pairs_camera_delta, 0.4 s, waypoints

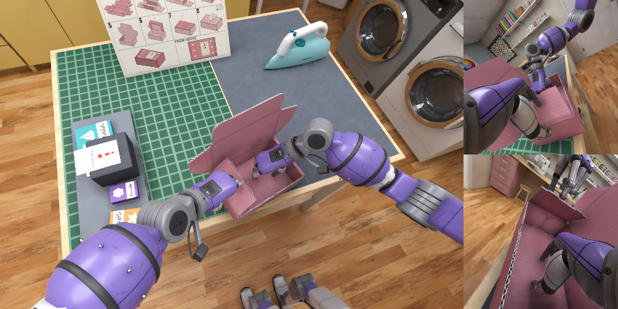R 104 67 756, -6 43 90, -97 17 -15, 29, tips 15 17 124, 15 77 125, 6 44 74, -10 40 66. L -12 104 614, 11 27 96, -71 70 -12, 29, tips 15 -17 125, 15 -77 125, 6 -44 74, -10 -40 66. Base. Camera 719, 6 -44 -90

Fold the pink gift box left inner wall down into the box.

R: position x=+2 y=+4 z=+7 rotation rx=-0.2 ry=+0.2 rz=-0.2 grip=+5 thumb thumb_x=+0 thumb_y=-2 thumb_z=+0 index index_x=+0 index_y=+4 index_z=+1 middle middle_x=+0 middle_y=+0 middle_z=+0 ring ring_x=+0 ring_y=+0 ring_z=+0 | L: position x=+11 y=-4 z=+18 rotation rx=-6.2 ry=-3.6 rz=+6.4 grip=+1 thumb thumb_x=+1 thumb_y=+0 thumb_z=+0 index index_x=+0 index_y=+0 index_z=+0 middle middle_x=+0 middle_y=+0 middle_z=+0 ring ring_x=+0 ring_y=+0 ring_z=+0 | base forward=+0 left=+0 turn_left=+0.0
